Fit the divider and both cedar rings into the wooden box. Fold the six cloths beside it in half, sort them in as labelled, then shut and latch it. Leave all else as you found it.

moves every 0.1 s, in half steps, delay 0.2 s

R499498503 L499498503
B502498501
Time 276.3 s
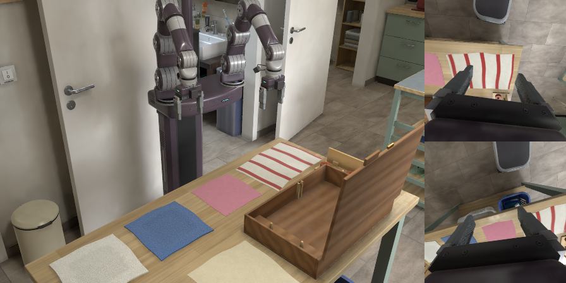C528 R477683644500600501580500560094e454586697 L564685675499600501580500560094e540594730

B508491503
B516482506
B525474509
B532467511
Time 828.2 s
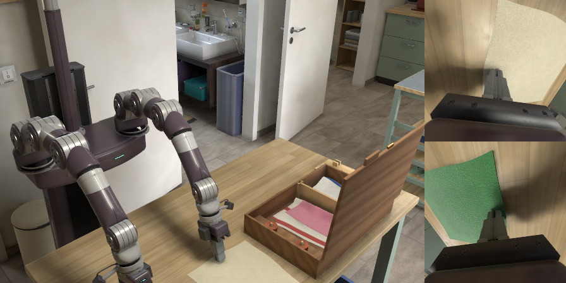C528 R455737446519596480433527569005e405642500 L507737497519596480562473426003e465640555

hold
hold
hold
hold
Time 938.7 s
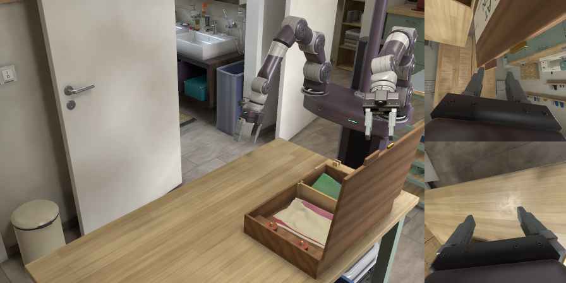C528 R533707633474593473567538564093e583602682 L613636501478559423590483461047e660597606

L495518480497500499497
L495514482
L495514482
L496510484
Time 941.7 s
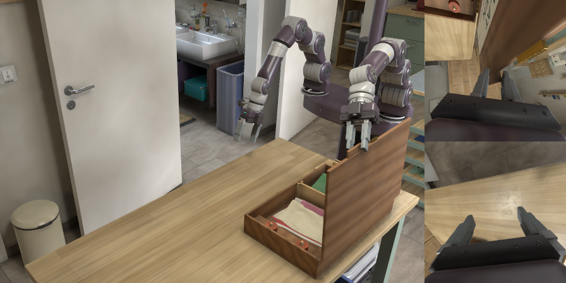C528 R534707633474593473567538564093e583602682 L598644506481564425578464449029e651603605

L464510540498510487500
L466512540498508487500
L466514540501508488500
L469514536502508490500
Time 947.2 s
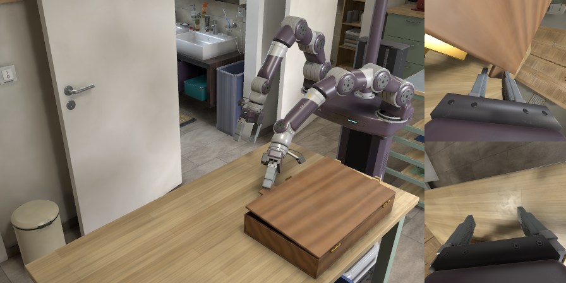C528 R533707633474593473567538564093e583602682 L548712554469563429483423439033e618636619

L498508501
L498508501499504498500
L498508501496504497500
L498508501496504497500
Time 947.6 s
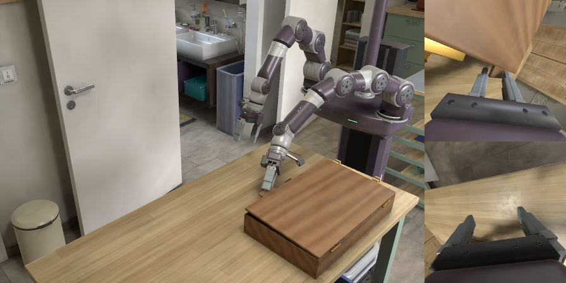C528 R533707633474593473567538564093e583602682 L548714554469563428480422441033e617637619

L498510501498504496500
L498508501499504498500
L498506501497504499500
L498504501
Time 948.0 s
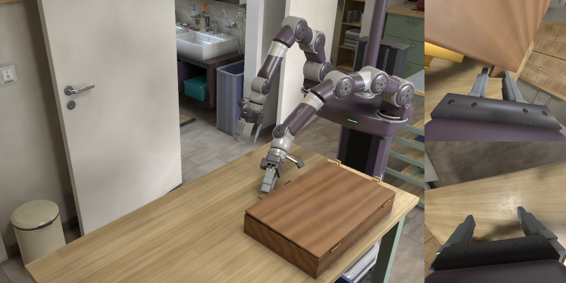C528 R533707633474593473567538564093e583602682 L548717554468562428476422443033e616639619

L498504501499502498500
L498500501499502498500
hold
hold
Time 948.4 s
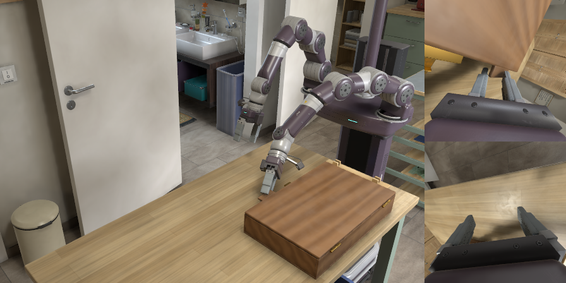C528 R534707633474593473567538564093e583602682 L547718554468562428474421444033e616640619

L501498502
hold
hold
hold
L503498501
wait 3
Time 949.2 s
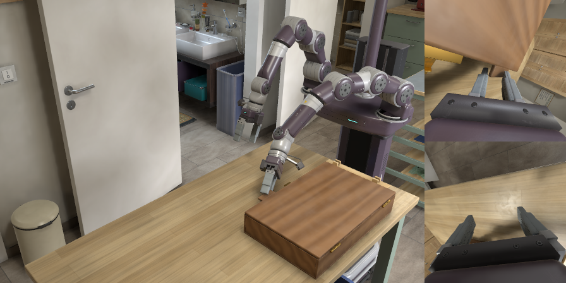C528 R533707633474593473567538564093e583602682 L547718555468562428474421444032e616640619

L503498501500500500515
hold
hold
hold
L502496504
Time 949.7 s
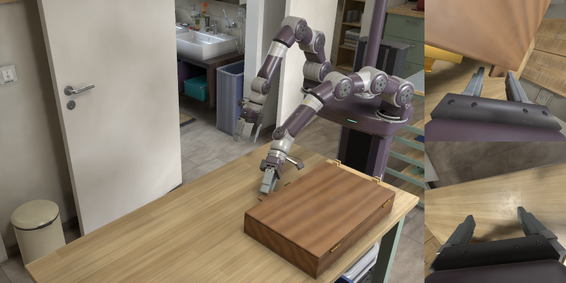C528 R533707633474593473567538564093e583602682 L547718555468562428474421444047e616640619

L501490515
L498482528
L502474530
R504498500 L508470525
R517498494498494505500 L515468517
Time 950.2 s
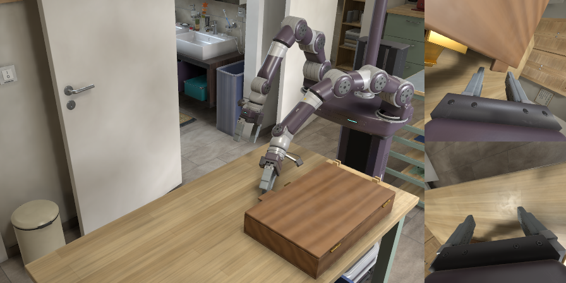C528 R533707633474593473567538564093e583602682 L547715559468562428474421444047e616636622

R532498484494490510500 L522468512502500499495
R545500477488488513500 L536470504509506495500
R554502473485486514500 L548470498519512488493
R559502466483484515500 L559472493525516483500
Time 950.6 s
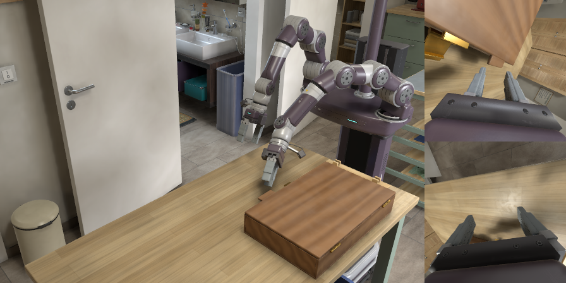C528 R539707630470590468561544566093e586601682 L551709562467564430472423443042e620628623

R561502458481484516500 L567474486524516481493
R562504450480482514500 L571478484525516483500
R561506447479482515500 L572482483525516483492
R558512442476482514500 L573490485525516483500
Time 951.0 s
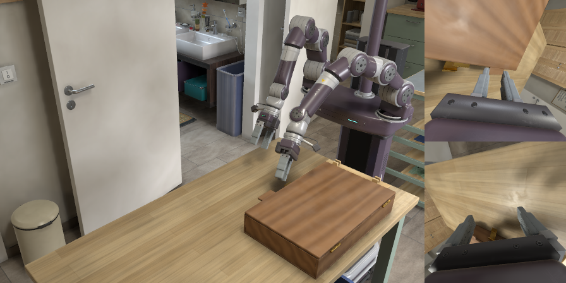C528 R550708622465581453547559566093e592602679 L564704559469578446456438435028e629614618

R553516437476482514500 L576498486524516481492
R545516430475482513500 L579506487526516480500
R538518425475484513500 L578512490527516482495
R531520424474486511500 L572514491527516482500
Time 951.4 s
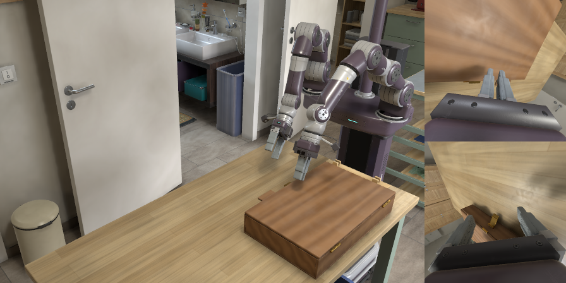C528 R561711608464568436532574560093e596609672 L579703556475590465441457431012e637608611

R527522426476486510500 L565516492525516483500
R522520428478488509500 L550520493517512489500
R517520433478490509500 L532524493
R515518441481492507500 L520528495
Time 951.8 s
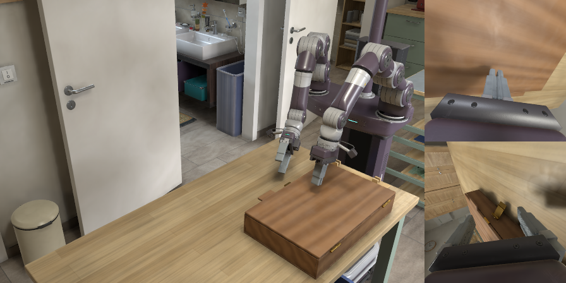C528 R567716592466553422521585549093e597621662 L592707554482597483431475433004e642609605

R511514452485494505500 L512528496
R507508470490496503500 L506518499
hold
hold
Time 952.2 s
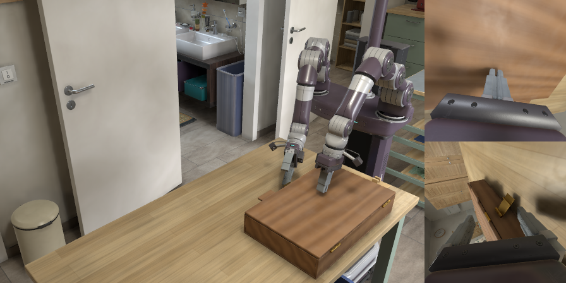C528 R569720582467543416515590540093e598631656 L595712553482597484430476433004e642612602

hold
L499498503
hold
R498498501
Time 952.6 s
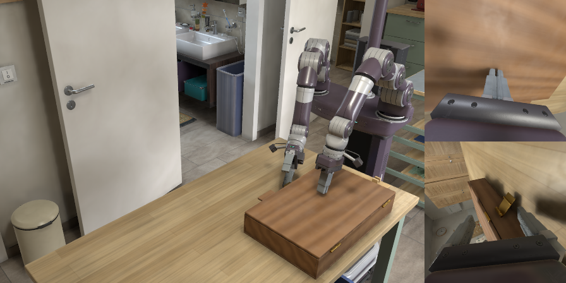C528 R569720582468542415515591540093e597631656 L595712553482597483430476433004e642612602

R498498501
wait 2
L501500502
L501504502
L499506503
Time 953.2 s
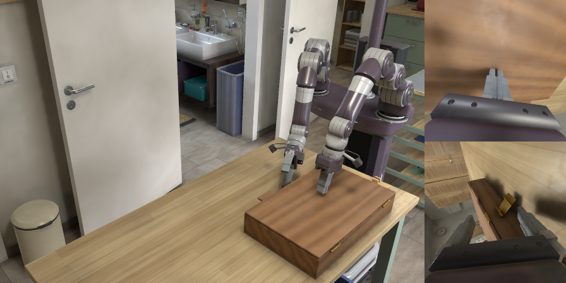C528 R569720581468543415515591540093e597631656 L595712553482597483430476433004e642612602

L498506501
L498506501
L500508500
L500508500
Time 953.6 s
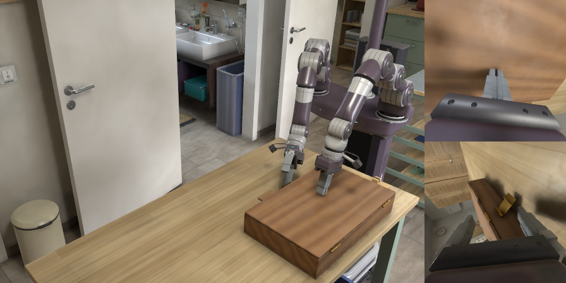C528 R569720581468543415515590540093e597631656 L595714553482597483430476433004e641613602

L498508501
hold
hold
hold
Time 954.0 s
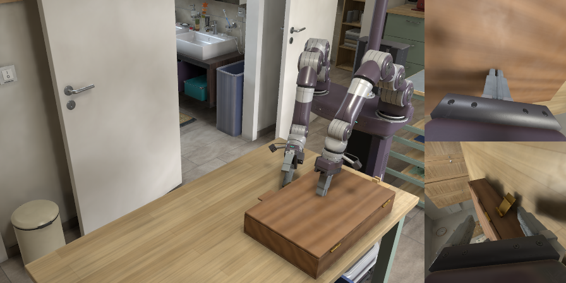C528 R569720582468542415515591540093e597631656 L595715553482597483430476433004e641614601

L500508500
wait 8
R500500500
R498504496
R499506494
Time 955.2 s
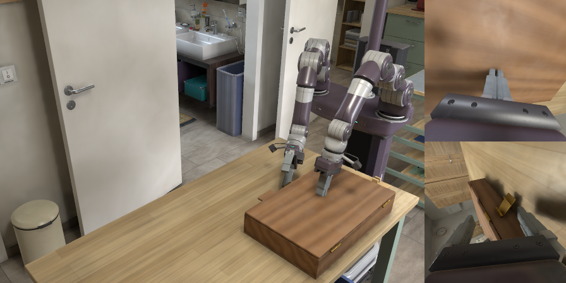C528 R569720581468542415515591540093e597631656 L595715553482597483430476433004e641614601

R498508492
R499508494
R499508494
R498506492
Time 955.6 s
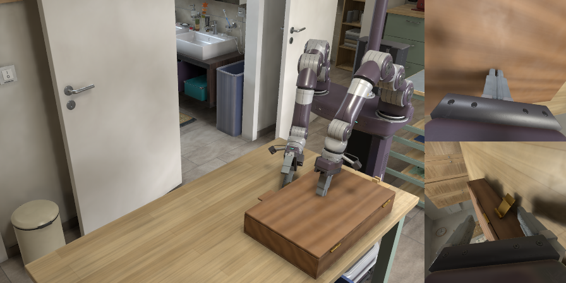C528 R568721580468542415515591540093e597633655 L595715553482597484430476433004e641614601

R498506492
R498504492
R497504490
R497504490
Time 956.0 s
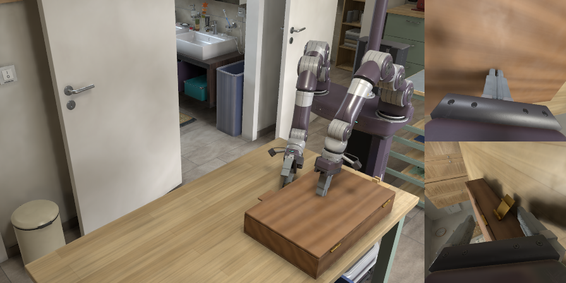C528 R568723578468542415515591540093e597635654 L595715553482597484430476433004e641614601

R498504492
R497502490
R495502491
R495500491
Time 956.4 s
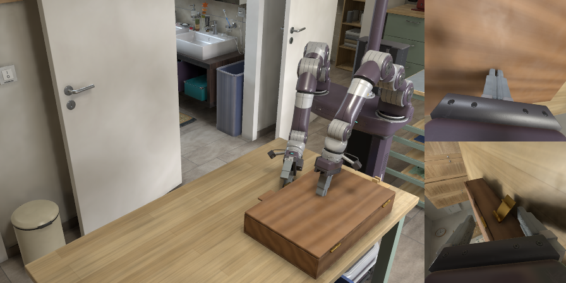C528 R567724575468542415515591540093e597637654 L595715553482597484430476433004e641614601

R495500491
R497500490
R495498491
R494494492
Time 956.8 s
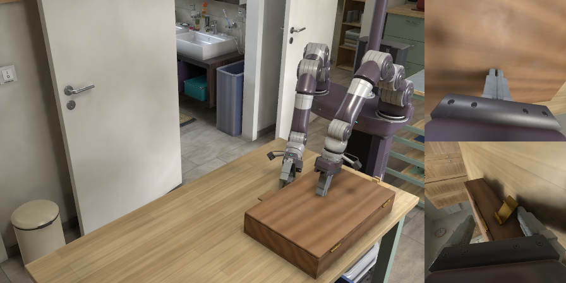C528 R566724574468542415515591540093e596638653 L595715553482597484430476433004e641614601

R492492493
R491492491
R492492493
R494490496
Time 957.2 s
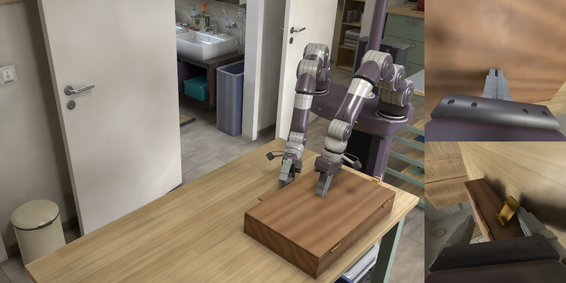C528 R565723572468543415515590540094e596638653 L595715553482597483430476433004e641614601

R492488497
R492488497
R493488499
R493490499
